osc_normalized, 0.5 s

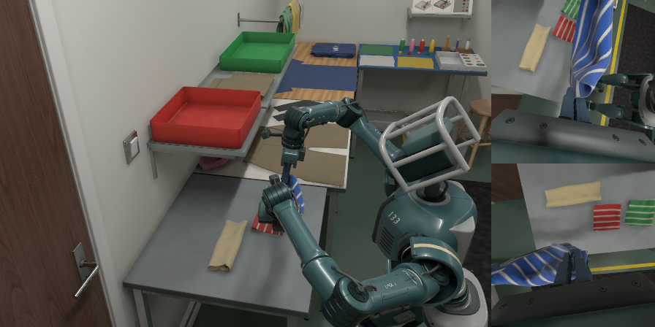R 451 -71 327, 15 1 -99, 12 -99 1, 8. L 426 123 288, 3 -53 -85, -100 -8 1, 2. Base. Camera 261 1128 1095, 22 -83 -51, -97 -24 -3

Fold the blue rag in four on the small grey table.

[-0.006, -0.096, -0.173, 0.030, -0.060, 0.406, 0.66, 0.071, -0.036, 0.201, 0.567, 0.067, 0.103, 1.00, 0.000, 0.000, 0.000]
